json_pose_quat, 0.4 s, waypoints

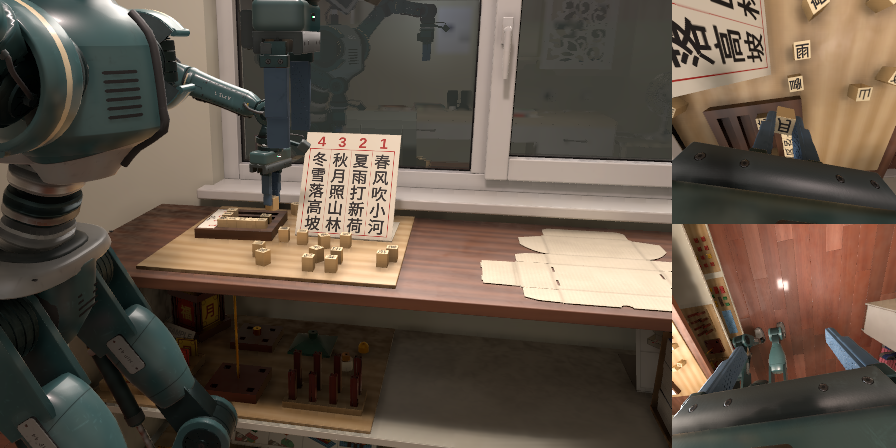R 401 -262 391, 0 0 -100, 0 -100 0, 110. L 198 541 106, 0 0 -100, -37 -93 0, 23. Base. Camera 523 -895 478, -11 95 -28, 99 12 0
{"right": {"position": [0.401, -0.262, 0.391], "rotation": [0.001, -1.000, 0.000, 0.000], "gripper": 0.110}, "left": {"position": [0.198, 0.541, 0.106], "rotation": [0.000, -0.982, 0.188, 0.002], "gripper": 0.023}, "base": [0.000, 0.000, 0.000]}

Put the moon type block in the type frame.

{"left": {"position": [0.107, 0.619, 0.099], "rotation": [0.002, -1.000, 0.008, 0.001], "gripper": 0.000}}
